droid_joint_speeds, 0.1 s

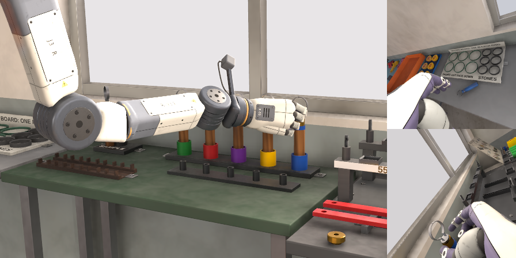R joints 8 8 66 78 -56 -19 131, 318 -792 947, 69 -66 -30, -68 -73 4, 17, tips 15 24 124, 15 69 125, 7 43 74, -10 40 66, -22 40 58. L joints 56 4 -45 93 17 -103 46, 610 -5 1147, 0 0 -100, -100 0 0, 96, tips 15 12 123, 21 -106 124, 4 -106 125, -13 -107 122, -28 -104 102. Torso joints 842. Base. Camera -955 -277 1220, 95 -21 -22, -23 -97 -3

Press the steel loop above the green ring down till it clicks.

[-0.68, 0.05, -0.55, 0.56, 0.81, -0.34, -0.60, 0.83, 0.000, 0.000, 0.000, 0.000, 0.000, 0.000, 0.000, 0.000, 0.000, 0.000, 0.000, 0.000, 0.000, 0.000, 0.000, 0.00, 0.00, 0.00, -0.01, 0.00, 0.01, 0.00, 0.00, 0.000, 0.000, 0.000, 0.000, 0.000, 0.000, 0.000, 0.000, 0.000, 0.000, 0.000, 0.000, 0.000, 0.000, 0.000, 0.000, 0.000, 0.000, 0.00]
